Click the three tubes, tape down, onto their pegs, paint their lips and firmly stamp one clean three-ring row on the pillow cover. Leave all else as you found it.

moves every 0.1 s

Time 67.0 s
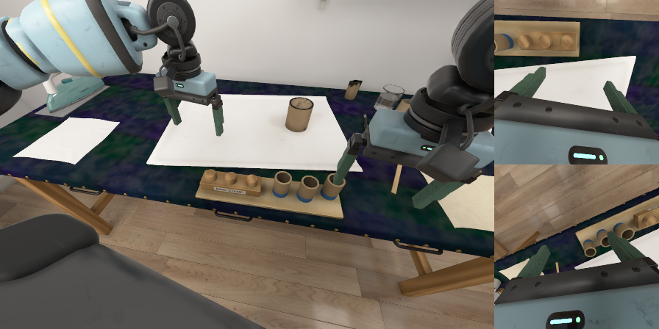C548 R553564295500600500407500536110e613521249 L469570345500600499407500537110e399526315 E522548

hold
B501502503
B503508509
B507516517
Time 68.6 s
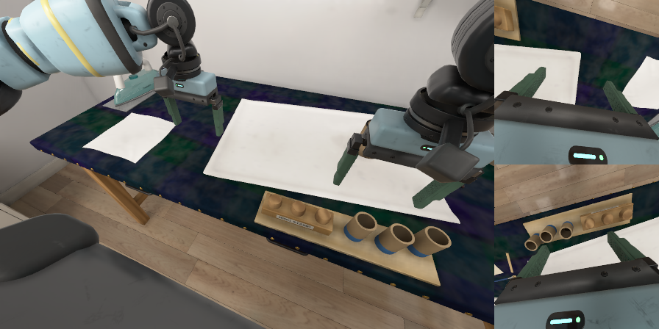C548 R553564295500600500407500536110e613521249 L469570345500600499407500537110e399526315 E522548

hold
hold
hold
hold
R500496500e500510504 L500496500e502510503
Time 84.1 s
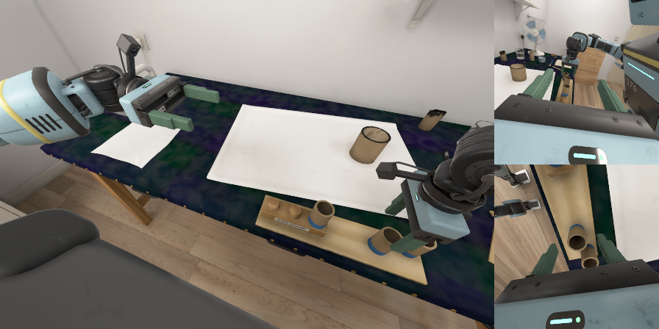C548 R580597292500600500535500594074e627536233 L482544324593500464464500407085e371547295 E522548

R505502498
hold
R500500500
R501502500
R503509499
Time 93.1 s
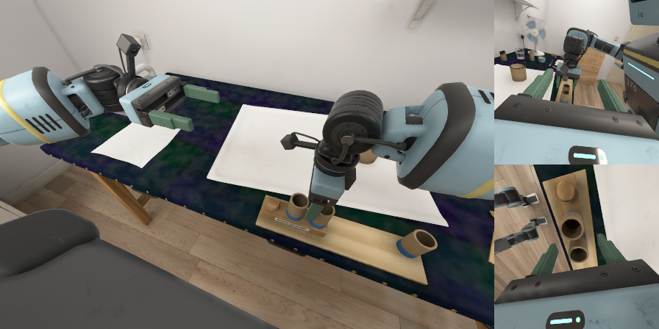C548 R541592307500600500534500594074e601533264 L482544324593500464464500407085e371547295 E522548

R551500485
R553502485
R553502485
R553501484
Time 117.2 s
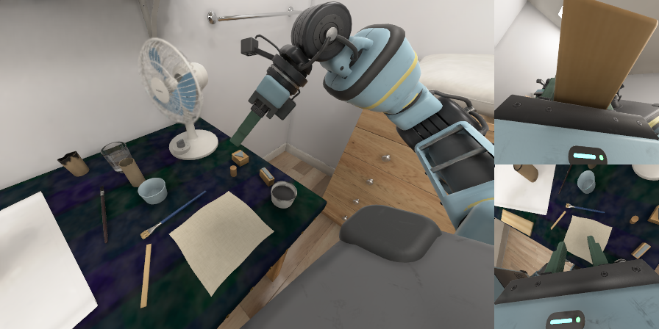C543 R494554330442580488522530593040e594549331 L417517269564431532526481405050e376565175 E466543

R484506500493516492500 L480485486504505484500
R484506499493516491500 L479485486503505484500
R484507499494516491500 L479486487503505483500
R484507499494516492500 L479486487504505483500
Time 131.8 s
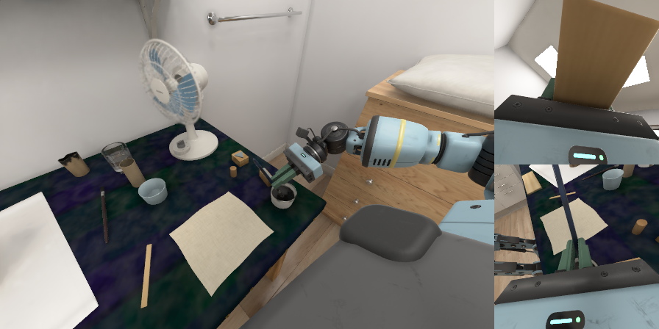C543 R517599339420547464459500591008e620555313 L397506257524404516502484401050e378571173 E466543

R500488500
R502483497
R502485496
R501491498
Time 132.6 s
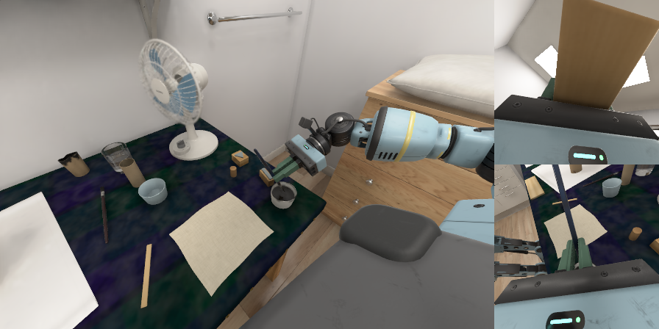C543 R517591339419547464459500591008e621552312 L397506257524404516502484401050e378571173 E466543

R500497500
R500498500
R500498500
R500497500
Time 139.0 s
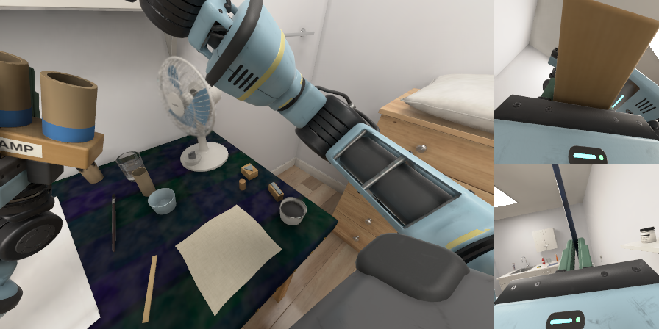C537 R439469306422455457452500588008e542542329 L442510303540411521522487403050e388584225 E471537

E601385
E600386
E582407
E552442
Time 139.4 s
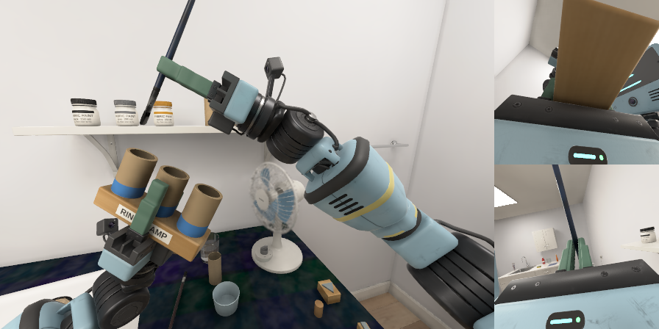C510 R474479323411455492491500600008e578552302 L476520318545411504482487403050e396594268 E495510

hold
hold
hold
hold
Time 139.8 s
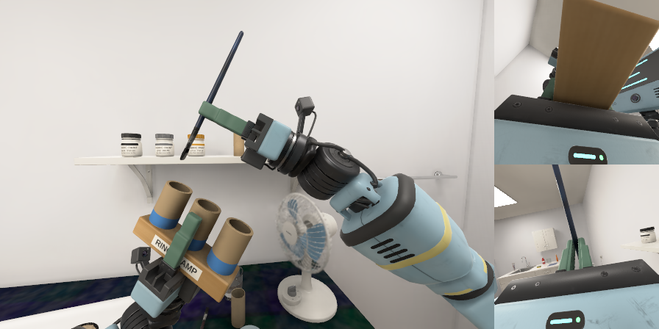C504 R483481325411455500500500600008e584554295 L484522320545411500473487404050e400596278 E500504

hold
hold
R494514498500500502500
R488527498500499504500
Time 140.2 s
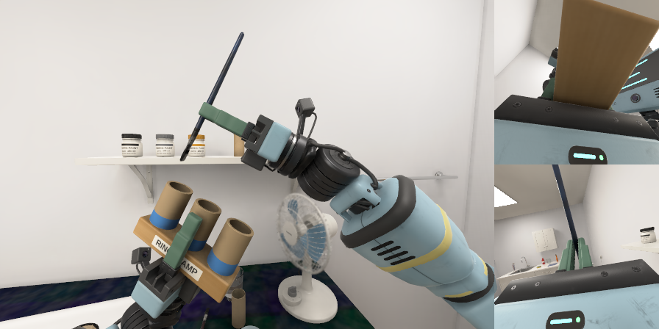C504 R482483325411454500501500600008e584556295 L484522320545411500473487405050e400596278 E500504

R488525503500499504500
R493514505
R497506494
R500502486
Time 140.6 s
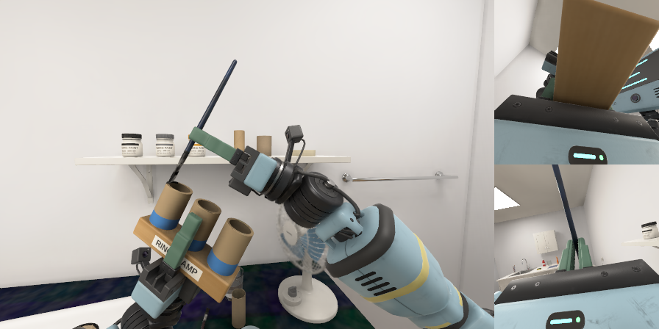C504 R479491324413451500500500600008e580565296 L484522320545411500474487404050e400596278 E500504

R501501498e506496499
R501502513e497497501
R500501505
R499500488
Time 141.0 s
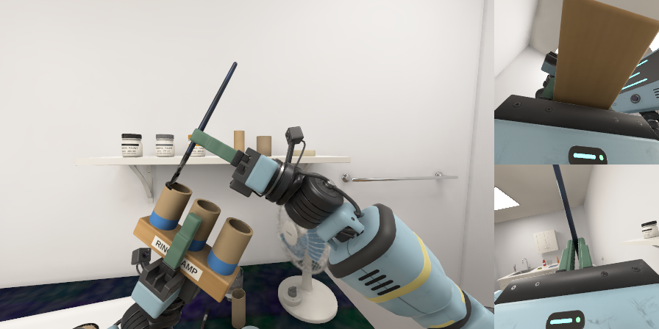C504 R479491325413451500499500600008e581564295 L484522320545411500473487405050e400596277 E500504

R500499495
R501500509
R499501504
R499500489
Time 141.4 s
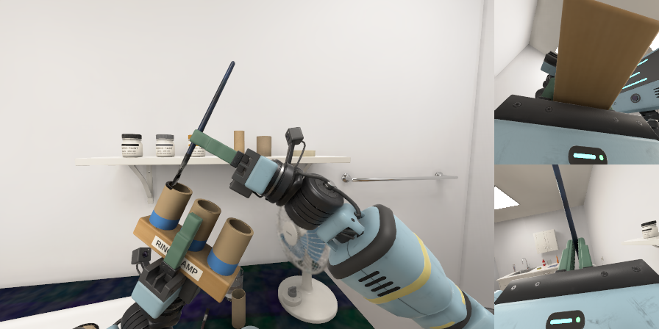C504 R479491325413451500499500600008e581565295 L484522320545411500473487405050e400596277 E500504

R500499496
R501500509
R500501503
R498500489
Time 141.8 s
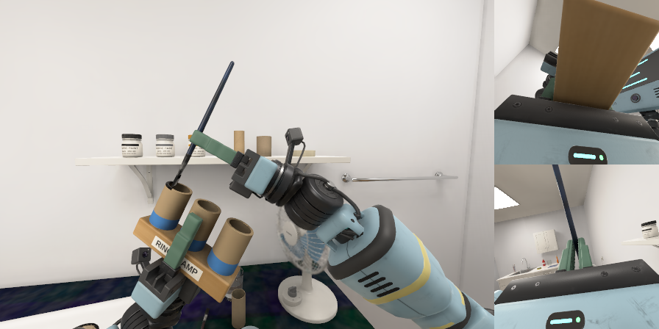C504 R479492325413451500499500600008e581565295 L484522320545411500473487405049e400596277 E500504

R499498496
R499499509
R500501503
R501502489
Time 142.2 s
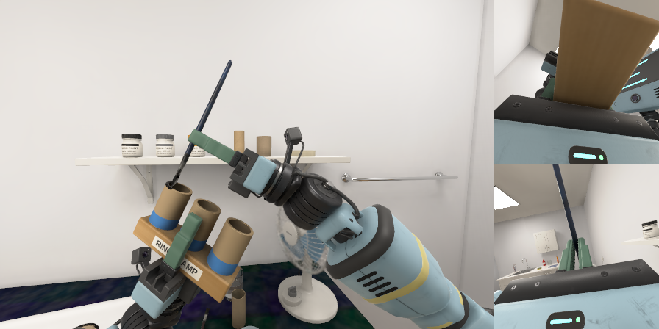C504 R478492325413451499499500600008e580565295 L484522320545411500473487405049e400596277 E500504

R501500496
R499499510
R499500504
R501501489
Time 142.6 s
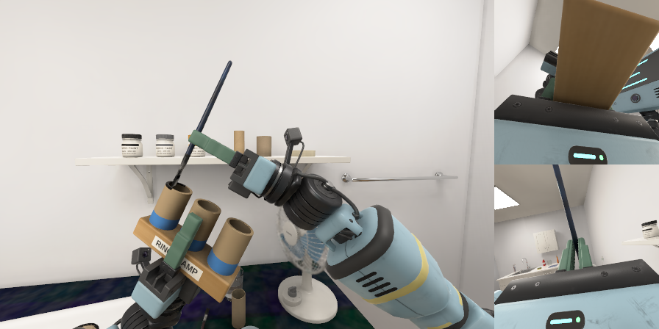C504 R478492325413451499499500600008e580565295 L484522320545411500473487405049e400596277 E500504

R501500496
R499499510
R499500504
R501500487
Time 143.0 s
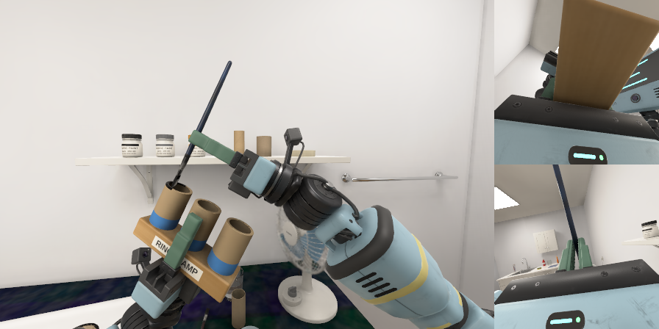C504 R478492325413451499499500600008e580565295 L484522320545411500473487405049e400596277 E500504

R504493490
R508487502
R525488507
R541493505
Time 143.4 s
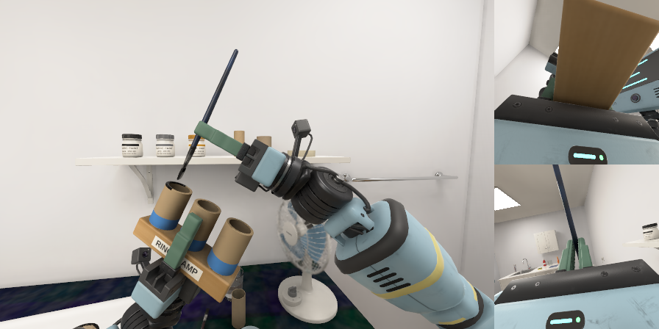C504 R484488324413451500500500600008e585563295 L484522320545411500473487405049e400596278 E500504

R533496501
hold
R499500500
hold
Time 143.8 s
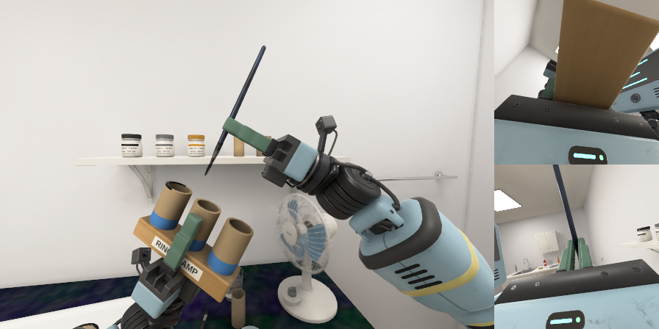C504 R492487324413451500500500600008e590563293 L484522320545411500473487405049e400596278 E500504

hold
hold
R501500500
hold
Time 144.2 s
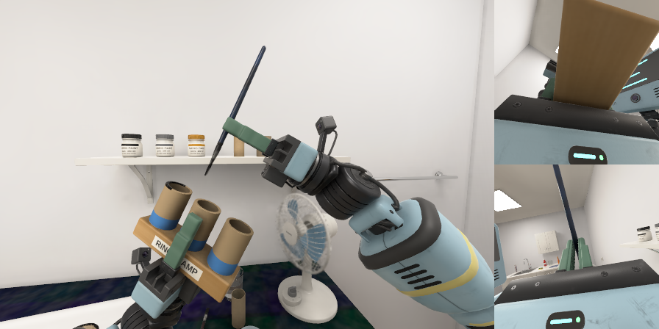C504 R492487324413451500500500600008e590563293 L484522320545411500473487405049e400596278 E500504

hold
hold
R485499499500500502500
R470500499500500504500
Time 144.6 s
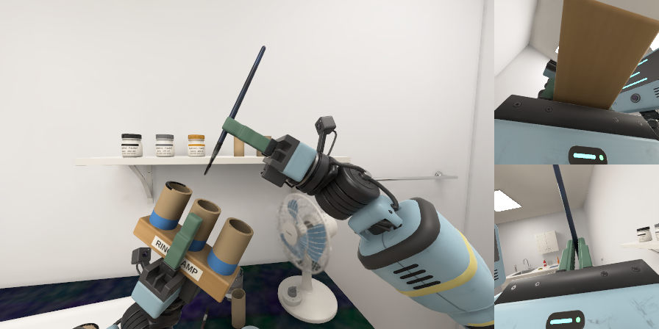C504 R490487324413450500500500600008e588563294 L484522320545411500473487405049e399596278 E500504

R467504499499501504500
R475508500500501503500
R486509503500500502500
R493509505
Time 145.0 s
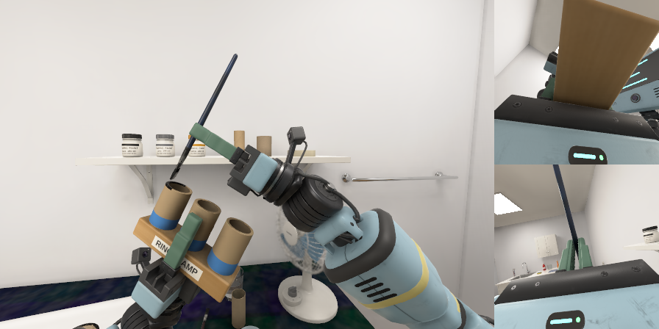C504 R479490325416446500500500600008e577568296 L484522320545411500473487405049e400596278 E500504

R497505496
R500502487
R501501498
R502502512
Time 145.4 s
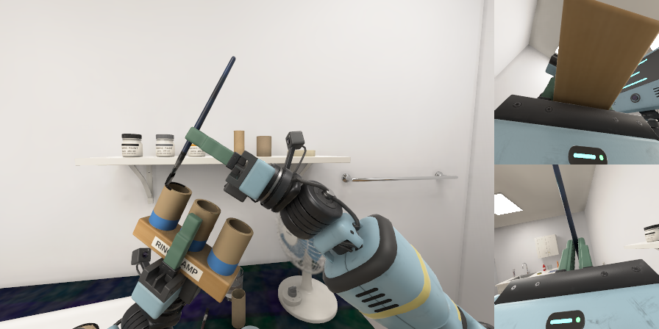C504 R478491323416446500500500600008e578569296 L484522320545411500473487405050e400596278 E500504

R500502504
R499500489
R500499495
R501500509 L501499500499500501500
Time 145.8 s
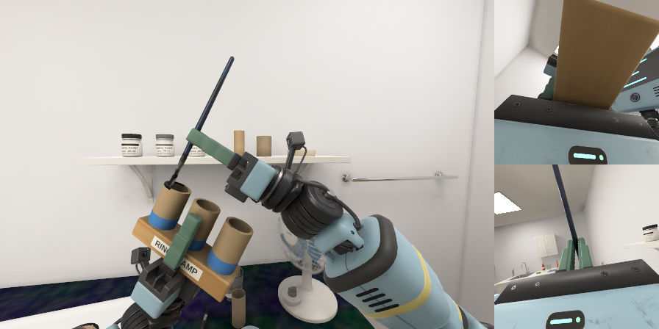C504 R479491323416446500501500600008e578569296 L484522320545411499474488404049e400596278 E500504

R499500504
R498499489
R500499496
R501500509
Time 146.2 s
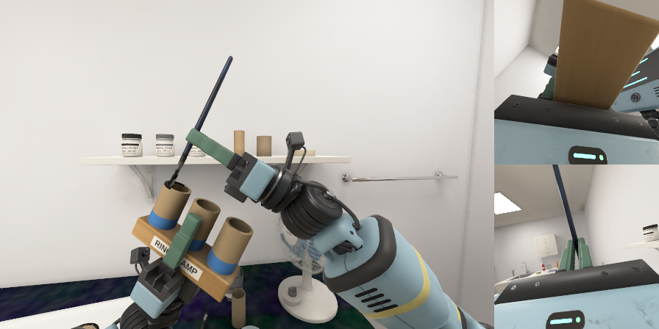C504 R478491323416446500501500600008e578569296 L484522320545411500474487404049e399596278 E500504

R500501503
R498500489
R499499496
R499499509
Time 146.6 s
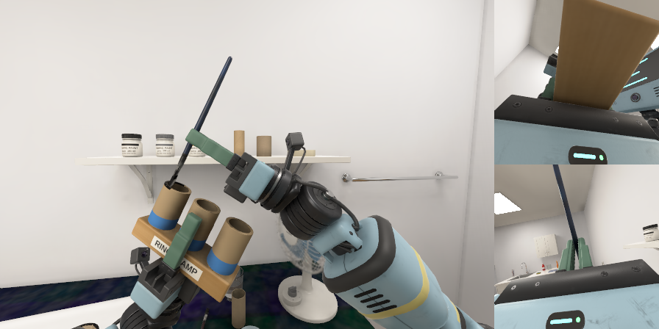C504 R478491323416446500501500600008e577570296 L484522320545411500474487404049e399596278 E500504

R500501503
R502501489
R501500496
R499499510
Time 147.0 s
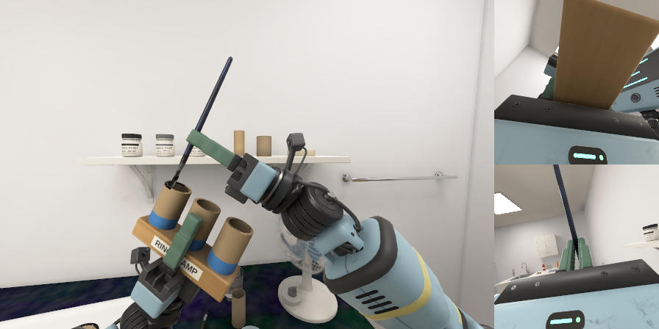C504 R478492323416446500500500600008e578570296 L484522320545411500474487404049e399596278 E500504

R498500503
R501501489
R501500496
R499499510
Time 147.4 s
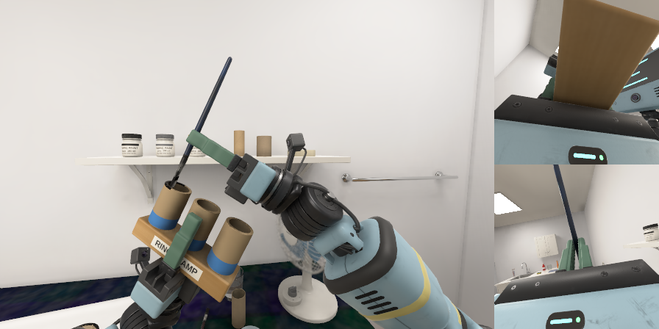C504 R478492323416446500500500600008e577570296 L484522320545411500474487404049e399596278 E500504

R498500503
R501500488
R505494491
R507487502
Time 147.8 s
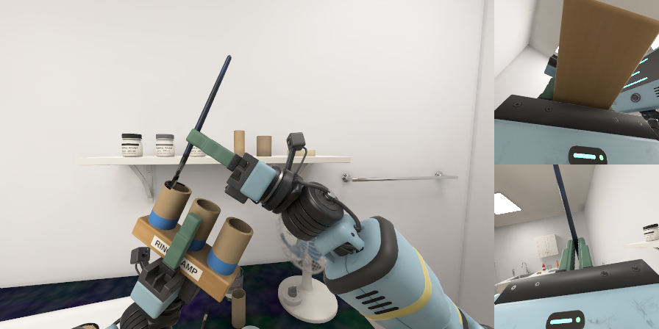C504 R479491323416446500500500600008e578569296 L484522320545411500474487404049e399596278 E500504

R516486507
R526490504
R530495501
R524500499
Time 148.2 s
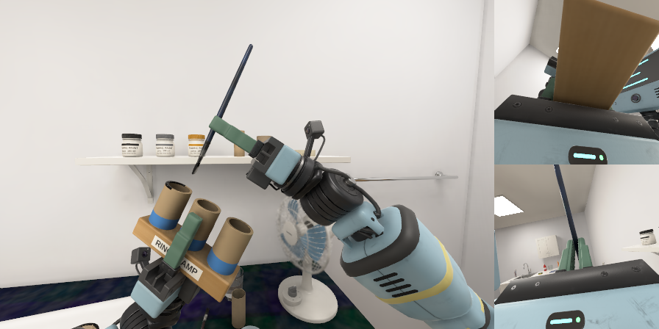C504 R488486324416446500500500600008e584567295 L484522320546411500474486404049e399596278 E500504

R513502500
R504501500
hold
hold
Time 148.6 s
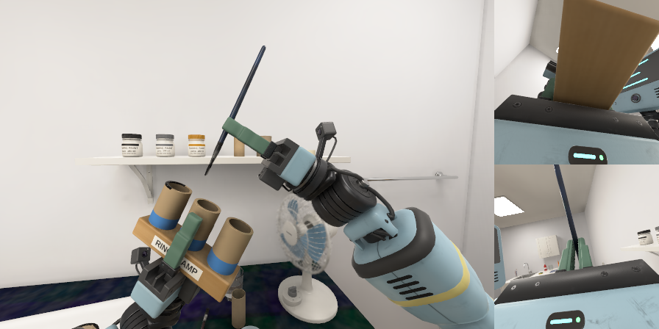C504 R492487324416446500500500600008e587568294 L484522320545411500474487404049e400596278 E500504

hold
hold
hold
R499500500
